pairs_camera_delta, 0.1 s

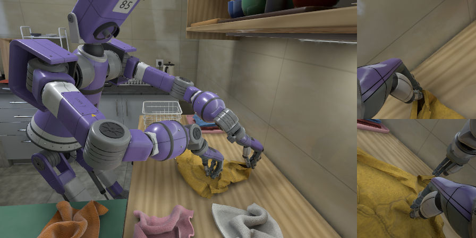R 125 212 821, -1 92 40, 94 -13 32, 0, tips 15 38 126, 22 52 126, 4 49 127, -13 47 122. L 292 184 824, 6 92 38, -100 6 3, 0, tips 15 -38 125, 20 -50 126, 3 -47 126, -13 -47 122. Base. Camera 528, 4 -92 -38

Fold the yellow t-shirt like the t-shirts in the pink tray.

R: position x=+0 y=+0 z=+0 thumb thumb_x=+2 thumb_y=+31 thumb_z=-11 index index_x=-2 index_y=-13 index_z=-6 middle middle_x=+1 middle_y=-8 middle_z=-5 ring ring_x=+0 ring_y=+0 ring_z=+0 | L: position x=+0 y=+0 z=+0 grip=+1 thumb thumb_x=+2 thumb_y=-23 thumb_z=-10 index index_x=-1 index_y=+13 index_z=-5 middle middle_x=+1 middle_y=+7 middle_z=-4 ring ring_x=+0 ring_y=-1 ring_z=+0 | base forward=+0 left=+0 turn_left=+0.0
